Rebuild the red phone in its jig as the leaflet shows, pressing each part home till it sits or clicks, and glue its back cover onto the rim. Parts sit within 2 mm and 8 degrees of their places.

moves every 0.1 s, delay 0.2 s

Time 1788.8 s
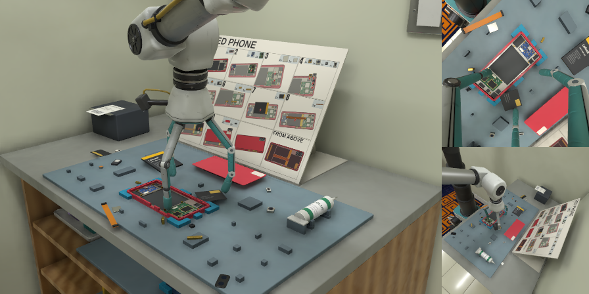C520 R487595447495599509547495588124t500432700i559534700m441535699e515485359

Rt500499500
hold
hold
hold
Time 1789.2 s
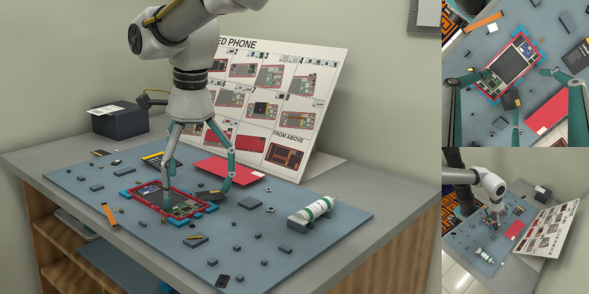C520 R487595447495599509547495588124t500432700i559534700m441535699e515485359

hold
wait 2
R498507498503501498500
R499502497503503498500
R500497496503505497500
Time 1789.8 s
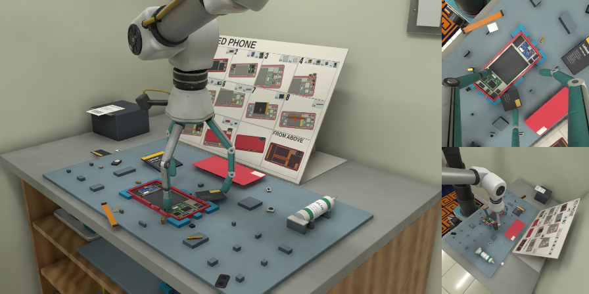C520 R487595447495599509547495588124t500432700i559534700m441535699e515485359

R500497497503505497500
R499497498
hold
R498500500
